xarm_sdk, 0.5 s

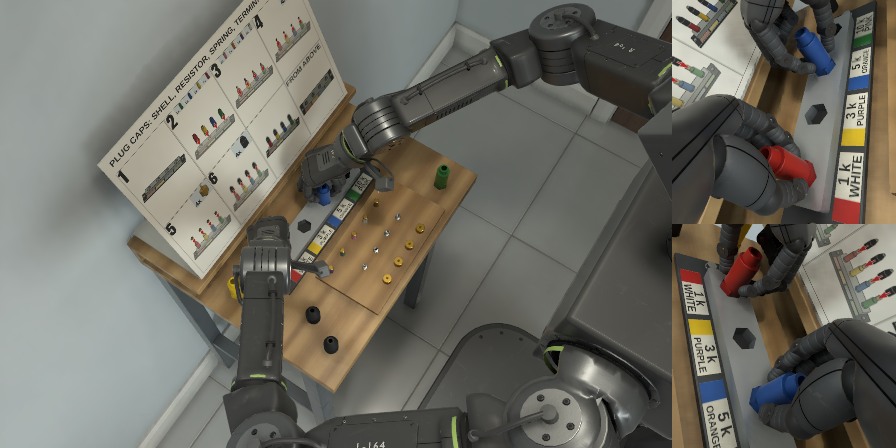R 533 -30 45, 0 0 -100, 73 68 0, 15, tips 13 25 104, 20 53 105, 6 52 105, -8 35 49, -18 35 44. L 532 92 42, -1 -2 -100, -66 75 -1, 15, tips 13 -26 104, 21 -54 105, 5 -53 105, -8 -35 48, -18 -35 44. Base. Camera 187 399 1189, 24 -32 -92, -83 -56 -2
right.set_servo_cartesian([532.7, -30.2, 44.7, 179.9, -0.1, 132.7])
right.set_gripper_position(163)
right.move_thumb(13.3, 24.6, 104.4)
right.move_index(20.4, 53.1, 105.1)
right.move_middle(5.6, 52.0, 105.3)
right.move_ring(-8.1, 34.8, 48.9)
right.move_little(-17.8, 35.0, 44.3)
left.set_servo_cartesian([531.7, 92.3, 42.4, -179.6, -1.3, -138.8])
left.set_gripper_position(162)
left.move_thumb(13.1, -25.5, 104.1)
left.move_index(20.5, -53.8, 105.1)
left.move_middle(5.5, -53.1, 104.8)
left.move_ring(-8.0, -35.3, 48.3)
left.move_little(-18.2, -34.8, 43.9)
base.move(0.0, 0.0, 0.0)

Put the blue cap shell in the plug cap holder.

right.set_servo_cartesian([532.8, -29.8, 41.0, 179.9, -0.1, 132.7])
right.set_gripper_position(9)
right.move_thumb(13.8, 31.9, 102.6)
right.move_index(19.7, 49.7, 104.2)
right.move_middle(5.4, 47.0, 103.4)
right.move_ring(-8.2, 34.9, 48.8)
right.move_little(-17.5, 35.0, 44.2)
left.set_servo_cartesian([532.1, 92.1, 38.8, -179.6, -1.3, -138.7])
left.set_gripper_position(6)
left.move_thumb(13.6, -33.0, 102.1)
left.move_index(19.1, -49.5, 103.9)
left.move_middle(5.4, -49.2, 103.4)
left.move_ring(-8.1, -35.4, 48.1)
left.move_little(-18.0, -34.9, 44.0)
base.move(0.1, 0.0, 0.0)
